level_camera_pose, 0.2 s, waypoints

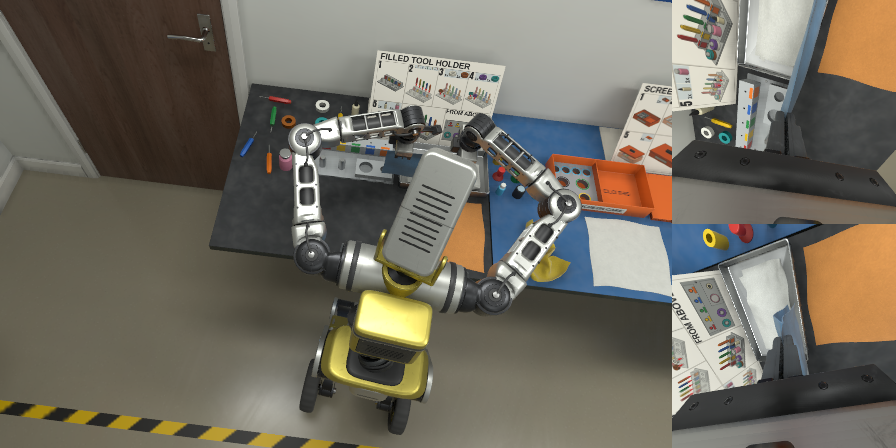R 445 1196 922, 3 97 25, -10 25 -96, 2. L 266 1196 942, 2 97 24, -10 25 -96, 2. Base. Camera 1387, 5 87 49, 100 -6 0
R611799481503597525490525404002 L566799485502597524490525404002 B500500500

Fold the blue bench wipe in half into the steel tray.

R618800488504595531490531405001 L573800493503595530490531405000
